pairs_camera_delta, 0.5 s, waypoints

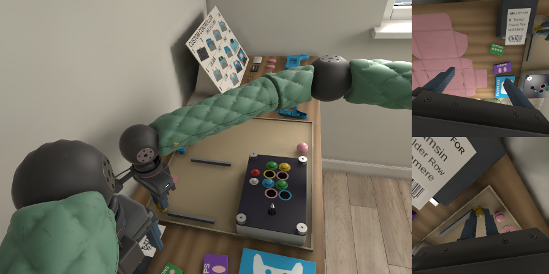R -120 172 746, 11 75 65, -74 -37 56, 18. L -111 203 408, 12 75 65, 52 -60 60, 110. Base. Camera 1447, -11 -75 -65

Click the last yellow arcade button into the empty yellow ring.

R: position x=+70 y=-44 z=-17 rotation rx=-0.1 ry=+0.0 rz=+0.1 grip=-18 | L: position x=+1 y=-1 z=+0 | base forward=+0 left=+0 turn_left=+0.0
